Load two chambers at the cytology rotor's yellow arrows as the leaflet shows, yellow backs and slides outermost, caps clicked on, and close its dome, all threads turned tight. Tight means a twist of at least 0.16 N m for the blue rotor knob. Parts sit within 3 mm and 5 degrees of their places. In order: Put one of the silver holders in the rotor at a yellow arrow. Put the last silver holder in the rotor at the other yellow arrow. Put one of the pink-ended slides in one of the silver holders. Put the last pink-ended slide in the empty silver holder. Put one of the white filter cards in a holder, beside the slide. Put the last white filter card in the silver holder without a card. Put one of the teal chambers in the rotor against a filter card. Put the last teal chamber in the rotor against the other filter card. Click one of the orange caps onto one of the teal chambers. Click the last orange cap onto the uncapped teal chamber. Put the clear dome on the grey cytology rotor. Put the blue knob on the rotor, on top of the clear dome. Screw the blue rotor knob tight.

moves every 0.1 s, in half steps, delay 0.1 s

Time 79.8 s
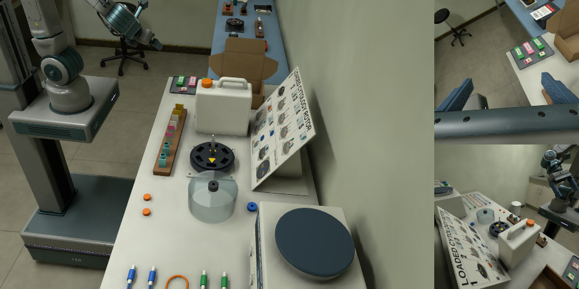C540 R442630543514563577592521467110e361553524

hold
R500494500
R500482500e500484500
R500468500e500466500
R500454500e500456500
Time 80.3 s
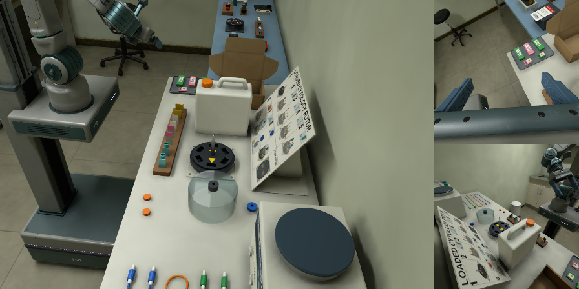C540 R442626543514563577592520467110e360550524

R500448500e496456501
R500450500e496456501
R500454500e500458500
R500460500e501458499
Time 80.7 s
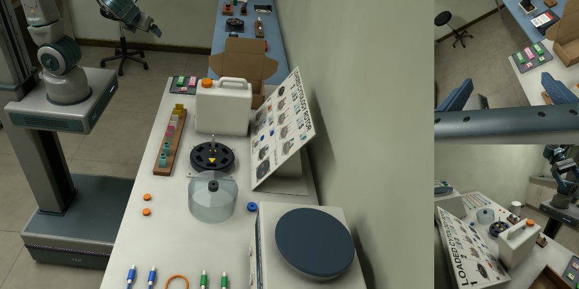C540 R442616543514563577592520467110e360541524

R500458500e500458500
R500460500e501458499
R500462500e503458500
R500474500e507458499
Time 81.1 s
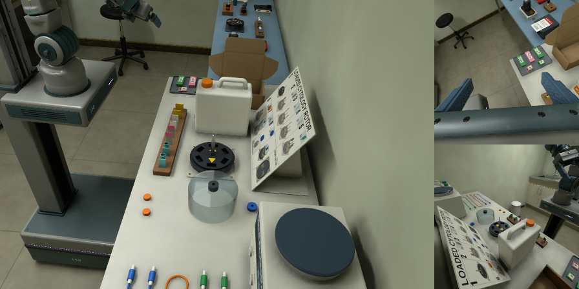C540 R442607543514563577592520467110e360532524

R500488500e507474499
hold
hold
hold
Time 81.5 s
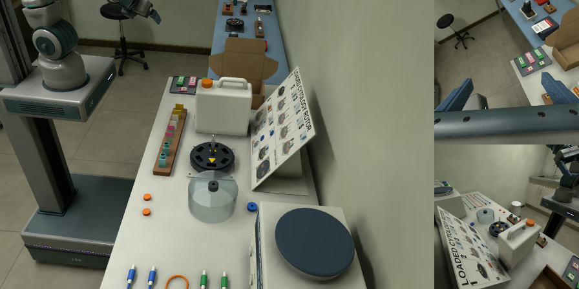C540 R442606543514562577592521467110e361529524

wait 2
R503500500
R507504499497502500500
R517512498496504498500
R526518498493506498500
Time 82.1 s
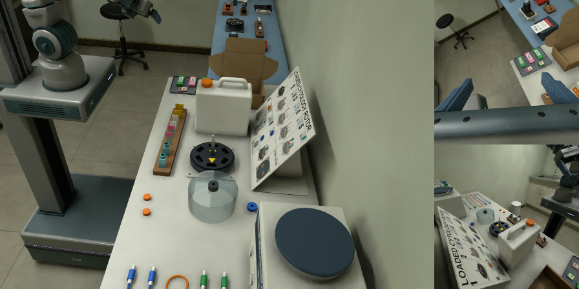C540 R443606543514563576592520466110e362529524

R534526499490508498500
R541532498489512497500
R548536497487514495500e528500504
R555542495485514495500e534500504
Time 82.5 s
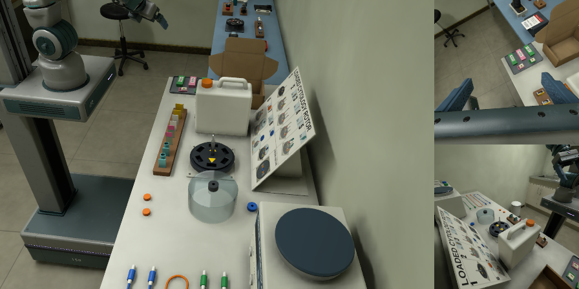C540 R451612542521568570590516458110e367529524

R563546494482516495500e538500500
R565550492480518493500e540500496
R568550489481520491500
R570552488481522491500
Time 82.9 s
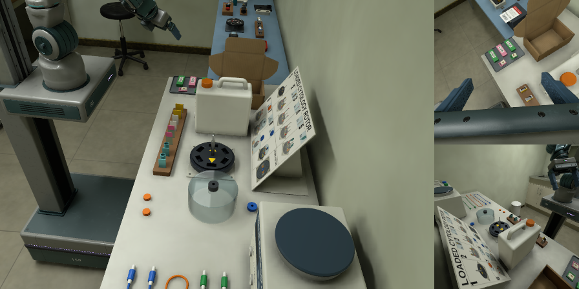C540 R464622541531575558585506447110e376529523

R571552486479524489500
R573550485481526488500e548506481
R570546485481526488500e549508474
R567540479481528488500e548510470
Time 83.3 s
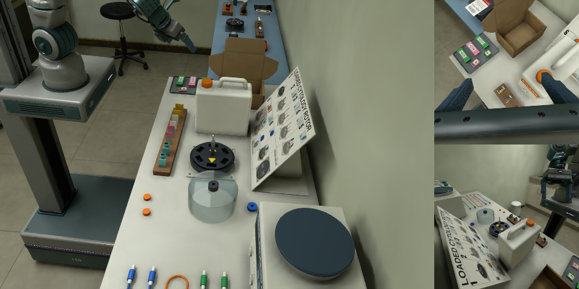C540 R479633538546579541574491434110e387530519

R563536480482528486500e547512468
R559528479484530485500e546514461
R555520477484532485500e542516457
R549510474485532487500e539520451
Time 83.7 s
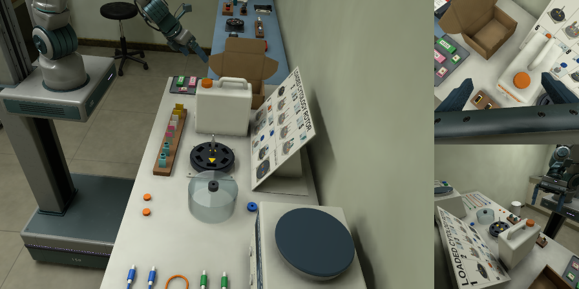C540 R492640534560578520558476422110e396533511

R541504479488532487500e536522445
R529504487494532487500e540528437
R520506504499530490500e547538427
R510510520506526492500e555548420
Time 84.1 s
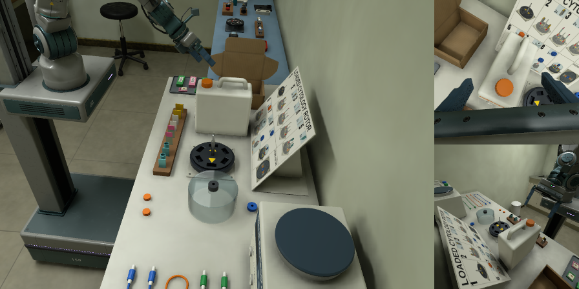C540 R500641530569573500536466413110e405539498

R501508531512522495500e555556420
R496502537514518495500e550560424
R491496535514514495500e546564428
R488494538514510498500e543566434
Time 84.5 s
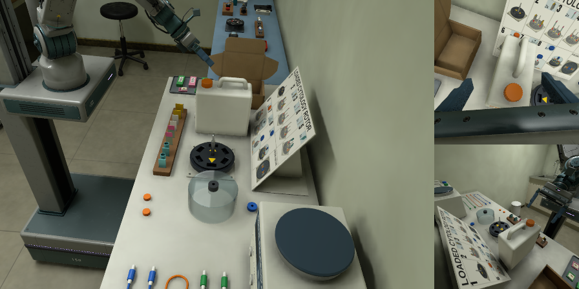C540 R500642537571570495521473406110e416551482

R486490535514508498500e538568441
R486488532514506498500e535568446
R486484526514506498500e532566452
R486480521514506498500e527564456
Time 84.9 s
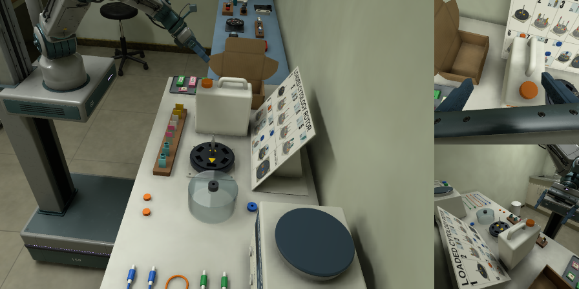C540 R497640544572569498515483403110e423565471

R488478514511506498500e523562460
R490478507511506498500e518558467
R491480502511506498500e516554470
R492482500511506498500e512550475
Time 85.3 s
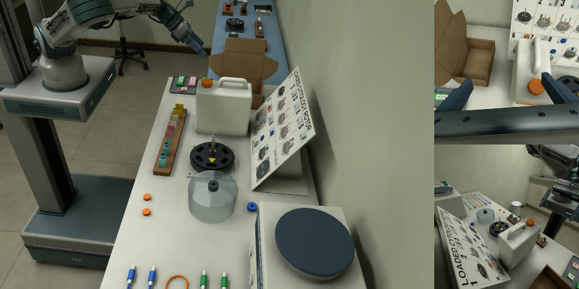C540 R495635546573568501510492401110e427578463

R493482498510506499500e511544479
R494484497507506499500e508536485
R496488496504504499500e506528489
R497492497504504499500e505522490
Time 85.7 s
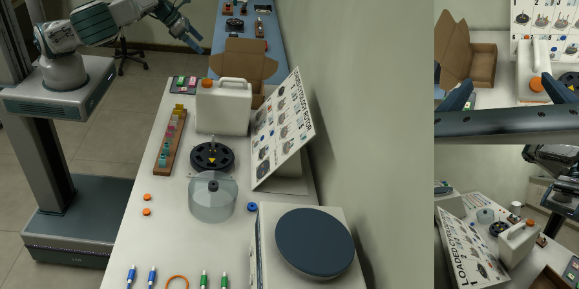C540 R493632546574567503505498400110e429586459

R499494499e503512494
R499496499e502508496
R499498499500500500500e500504497
R500500500e499500499
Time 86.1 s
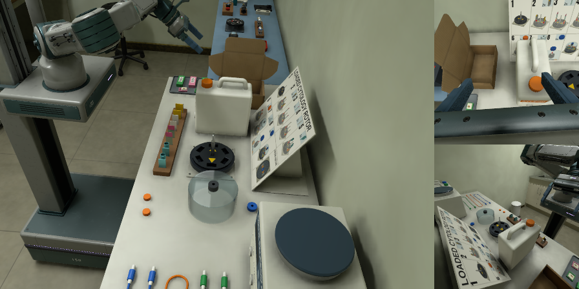C540 R493630545574567503504500400110e429588458

hold
hold
B498500497
B489500484
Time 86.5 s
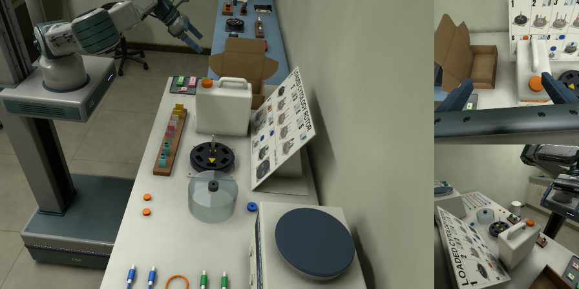C540 R493630545574567503504500400110e429587459

B477501465
R494498497 B468501450
R496498496 B466502449
B473501460
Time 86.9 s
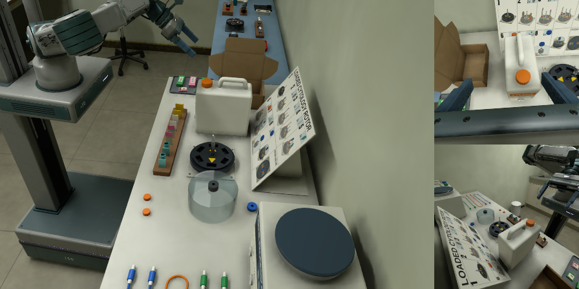C540 R484630532574567495494500400110e409587452

B486500479
hold
R505502504
R500500503
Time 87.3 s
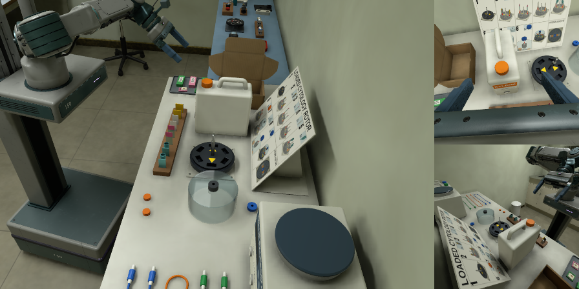C540 R480631525574567491488500401110e402587450

hold
hold
hold
E505500
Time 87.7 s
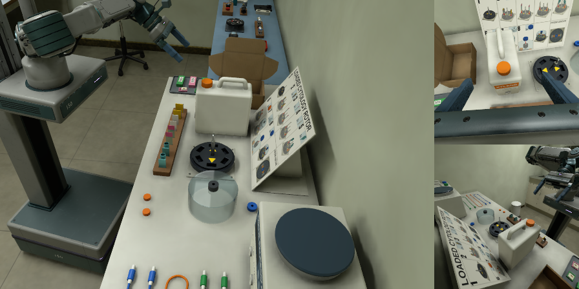C540 R480631526574567491488500401110e403587450

E524502
E550504
E568505
E565505
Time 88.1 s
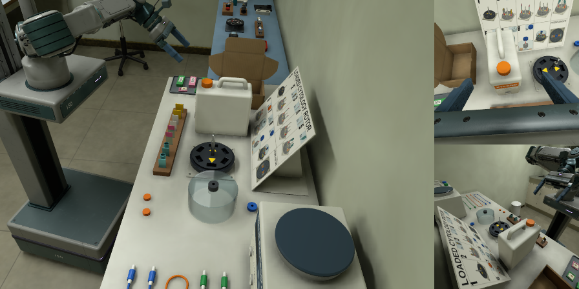C540 R480630526574567491488500401110e403587450

E544504
hold
hold
hold
